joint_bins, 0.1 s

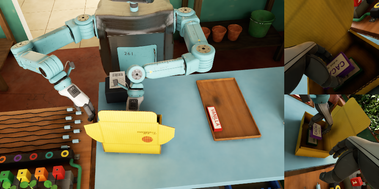R joints 98 59 -70 104 94 -70 -2, 538 -227 1011, 0 0 -100, 67 74 0, 57, tips 15 11 124, 21 83 126, 4 83 125. L joints 103 8 -90 90 55 -81 77, 566 -43 937, 0 0 -100, -99 13 0, 50, tips 15 -13 124, 21 -78 125, 4 -78 125. Torso joints 225. Base. Camera 1199 -13 1796, -68 2 -73, 7 100 -4

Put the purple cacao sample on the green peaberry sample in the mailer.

128 128 128 128 128 128 128 150 128 128 128 128 128 128 128 128 128 124 128 126 128 124 130 129 94 128 128 128 128 128 128 128 128 128 128 128 128 128
